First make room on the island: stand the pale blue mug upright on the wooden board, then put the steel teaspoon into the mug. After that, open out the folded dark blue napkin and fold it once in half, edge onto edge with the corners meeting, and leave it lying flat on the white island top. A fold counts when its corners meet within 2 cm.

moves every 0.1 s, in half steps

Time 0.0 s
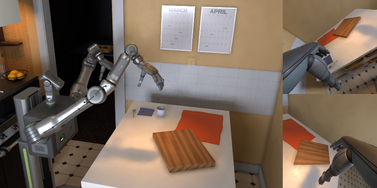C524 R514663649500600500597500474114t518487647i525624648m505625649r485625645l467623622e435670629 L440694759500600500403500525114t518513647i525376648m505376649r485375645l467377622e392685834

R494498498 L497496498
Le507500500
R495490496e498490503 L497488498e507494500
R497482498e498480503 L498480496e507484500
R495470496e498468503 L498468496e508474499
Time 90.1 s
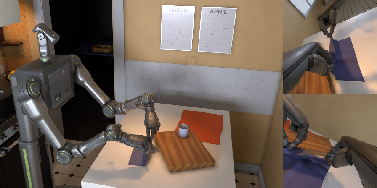C524 R508750605538590520592465483000t517548649i529560650m508561650r488551566l474550560e388754605 L514752648498600507478492597000t519450647i528432649m508433649r488449567l474450560e448731708

R550498491503500522500 L541500496487490497500
R528500494 L524500498492494497500
R508498499
hold
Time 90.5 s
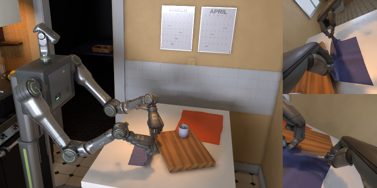C524 R514750604531593521595473483000t517548649i529560650m508561650r488551566l474550560e397748601 L519752647498600503474496597000t519450647i528432649m508433649r488449567l474450560e450730710

hold
hold
hold
R514504498 L507498500497500498500
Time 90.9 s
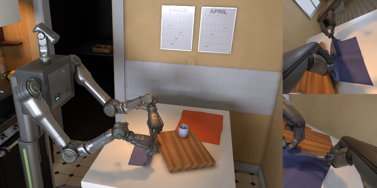C524 R514750604531593521595472483000t517548649i529560650m508561650r488551566l474550560e397748601 L519752647499600503474497597000t519450647i528432649m508433649r488449567l474450560e449730710

R531508496500500503500 L516500499494500498500
R543512493501500506500 L521502499491500498500
R548514494 L525504497491502498500
R549514492501498506500 L525504497491502498500
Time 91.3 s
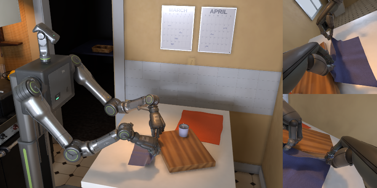C524 R521753603528594521595475482000t517548649i529560650m508561650r488551566l474550560e402745599 L522753646500600499475501597000t519450647i528432649m508433649r488449567l474450560e451729712

R549512492 L524504496492502497500
R549512492502500504500 L522504497491500495500
R545512494502500504500 L520504497491500495500
R532508497 L516500499
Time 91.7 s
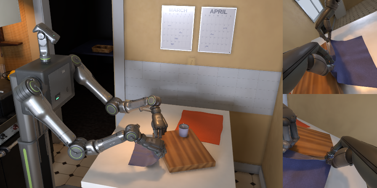C524 R529755601525594522596479482000t517548649i529560650m508561650r488551566l474550560e409740596 L526755645501600494475506597000t519450647i528432649m508433649r488449567l474450560e452728713

L507498500496500499500
hold
hold
hold
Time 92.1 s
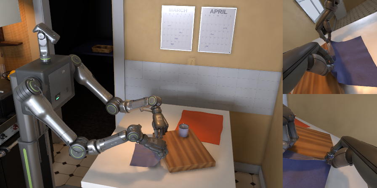C524 R530755601525594522596479483000t517548649i529560650m508561650r488551566l474550560e411738596 L527754645502600493475508597000t519450647i528433649m508433649r488449567l474450560e453727714

hold
R482506504494500485500 L496502502506500502500
R464514508489498471500 L495508504512502504500
R447520510488498460500 L490510503518502503500
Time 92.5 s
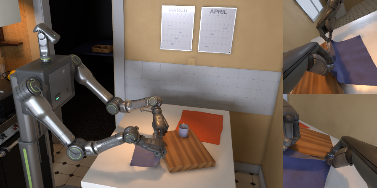C524 R528757602533592519594470484000t517548649i529560650m508561650r488551566l474550560e407742598 L527756645500600496476504597000t519450647i528433649m508433649r488449567l474450560e453727713

R441518510486498456500 L488508503518502503500
R441516510487498457500 L485508503519502502500
R441514510488500460500 L482508504520504503500
R443512509488500463500 L478508503520508503500
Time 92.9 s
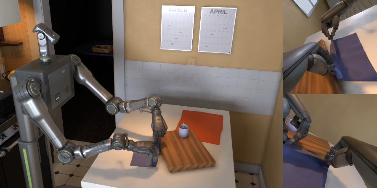C524 R519759603554583513584447487000t517548649i529560650m508561650r488551566l474550560e390753605 L525757646498600507477493597000t519450647i528432649m508433649r488449567l474450560e453725709

R443508509491502465500 L473506502522510504500
R444506507492502468500 L469504501520510503500
R444504507492502471500 L464502500520512503500
R447504507494502475500 L463502502520512503500
